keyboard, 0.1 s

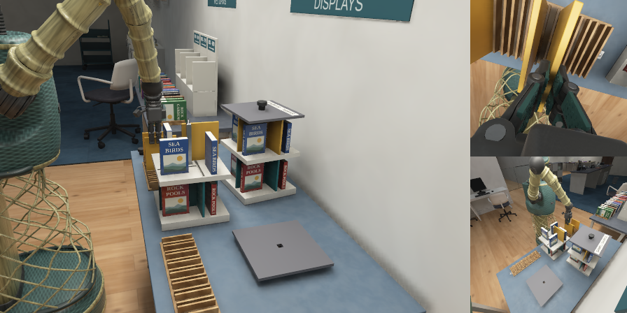R -322 546 1446, 0 100 0, 31 0 -95, 8. Base. Camera 725, 1 39 92, 100 -4 0

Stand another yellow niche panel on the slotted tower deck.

> r24 x8
